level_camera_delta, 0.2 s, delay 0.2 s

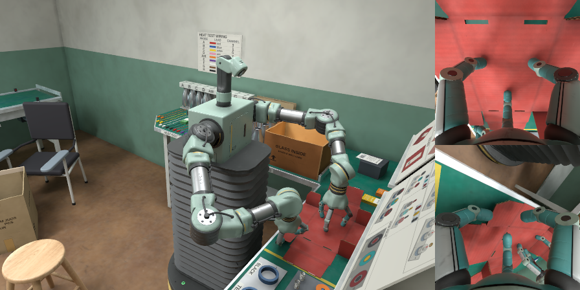R 276 773 899, 17 89 43, 57 -44 69, 50, tips 0 -35 134, 28 16 133, -28 16 133. L 471 784 978, -1 100 0, 99 1 -13, 82, tips 0 48 146, 42 -24 146, -43 -25 146. Base. Camera 801, 1 41 91, 100 -1 0

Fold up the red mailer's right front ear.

R512469516506499500496t500507498i499500499m500500500 L499517501500501499505t500500500i501500502m494498502 B500500500
